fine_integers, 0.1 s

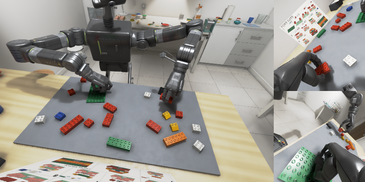R 428 1 23, 0 0 -100, -8 100 0, 16, tips 17 25 107, 17 67 108, 7 45 63, -10 43 56, -22 42 51. L 503 348 71, 0 0 -100, -90 44 0, 27, tips 15 -27 124, 24 -68 125, 7 -69 125, -10 -43 56, -22 -42 51. Base. Camera 965 172 525, -74 3 -68, -1 100 5
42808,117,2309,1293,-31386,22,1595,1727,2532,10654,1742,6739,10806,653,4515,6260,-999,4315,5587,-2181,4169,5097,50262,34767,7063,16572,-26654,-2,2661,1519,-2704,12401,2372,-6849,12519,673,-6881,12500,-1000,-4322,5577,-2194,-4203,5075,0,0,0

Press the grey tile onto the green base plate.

42784,284,1906,1433,-31371,35,92,1779,3014,10480,1850,6021,10542,655,4517,6251,-1011,4343,5567,-2116,4084,5162,50282,34762,7045,16571,-26653,-4,1161,1705,-4359,11916,2280,-6106,12332,640,-6164,12280,-1016,-4289,5576,-2130,-4119,5143,5,-1,2
